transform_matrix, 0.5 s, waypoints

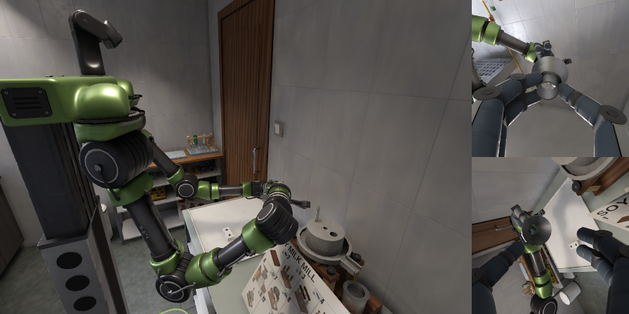R 525 -252 392, 45 62 -65, -36 -53 -76, 62, tips 0 -40 145, 12 39 146, -12 39 146. L 584 -146 350, -43 -86 27, 88 -33 34, 15, tips 0 16 144, 12 -17 146, -12 -16 146. Base. Camera 155 -781 805, 35 86 -36, 92 -38 -1
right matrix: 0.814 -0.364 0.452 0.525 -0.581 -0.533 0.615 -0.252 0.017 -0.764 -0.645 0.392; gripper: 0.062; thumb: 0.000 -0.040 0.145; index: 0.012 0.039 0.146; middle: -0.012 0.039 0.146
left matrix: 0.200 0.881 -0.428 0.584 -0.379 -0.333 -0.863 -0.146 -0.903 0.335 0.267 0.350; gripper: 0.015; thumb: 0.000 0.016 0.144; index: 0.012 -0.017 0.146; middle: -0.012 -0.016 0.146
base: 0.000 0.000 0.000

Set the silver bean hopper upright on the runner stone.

right matrix: 0.847 -0.397 0.353 0.518 -0.513 -0.440 0.737 -0.250 -0.138 -0.806 -0.576 0.391; gripper: 0.063; thumb: 0.000 -0.041 0.145; index: 0.012 0.040 0.146
left matrix: 0.094 0.917 -0.388 0.544 -0.617 -0.252 -0.745 -0.202 -0.781 0.309 0.542 0.352; gripper: 0.000; thumb: 0.000 0.008 0.142; index: 0.012 -0.008 0.143; middle: -0.012 -0.008 0.143
